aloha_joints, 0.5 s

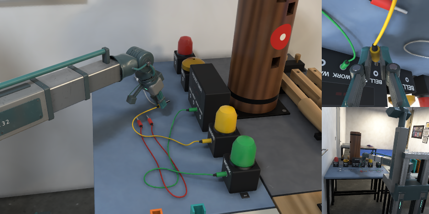R joints -36 89 101 101 0 -64 1, 666 443 77, 35 25 -90, -57 82 0, 13. Torso joints 606. Base. Camera 470 -678 792, 15 83 -54, 99 -17 1
[-0.626, 1.551, 0.101, 0.101, -0.005, -1.109, 0.017, 0.13, 0.606, 0.000, 0.000, 0.000]

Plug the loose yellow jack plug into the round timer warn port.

[-0.607, 1.550, 0.103, 0.103, -0.184, -1.150, 0.447, 0.00, 0.606, 0.000, 0.000, 0.000]
